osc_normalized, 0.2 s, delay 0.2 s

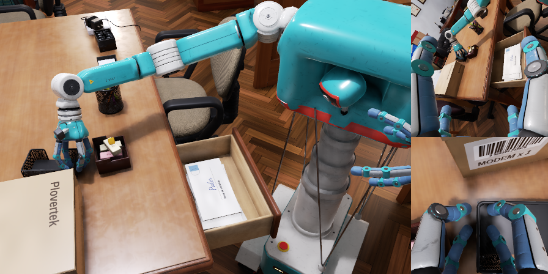R 610 -562 816, 42 27 -87, -12 -93 -35, 33, tips 0 -23 123, 22 0 123, 0 23 123, -23 0 123. L 438 109 1086, -14 -94 -32, -99 16 -4, 126, tips 0 73 123, 73 0 123, 0 -73 123, -73 0 123. Camera 1002 101 1557, -62 -39 -68, -53 85 0

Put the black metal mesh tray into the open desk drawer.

[0.000, 0.000, 0.000, 0.000, 0.000, 0.000, 0.63, 0.000, 0.013, 0.000, -0.013, 0.000, -0.003, 0.000, -0.013, -0.003, 0.013, 0.000, 0.000, 0.000, 0.000, 0.000, 0.000, 0.000, 0.000, -1.00, 0.000, 0.000, 0.000, 0.000, 0.000, 0.000, 0.000, 0.000, 0.000, 0.000, 0.000, 0.000]
